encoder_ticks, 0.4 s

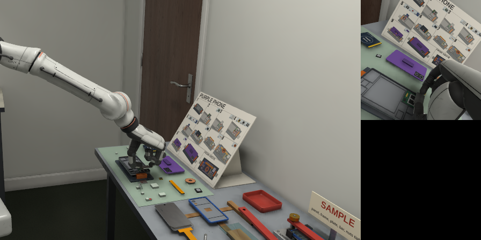R joints 26 10 108 16 32 -37, 633 -204 822, 2 7 -100, 97 -23 0, 12, tips 25 42 155, 25 88 157, 9 64 91, -14 60 82, -31 59 74. Torso joints 308. Base. Camera -102 -1286 1395, 61 75 -28, 79 -61 8
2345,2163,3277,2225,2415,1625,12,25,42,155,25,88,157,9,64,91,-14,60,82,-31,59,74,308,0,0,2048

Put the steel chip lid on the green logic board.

2330,2168,3291,2240,2395,1624,0,25,46,153,26,84,155,9,64,91,-14,60,82,-30,59,74,308,0,0,2048
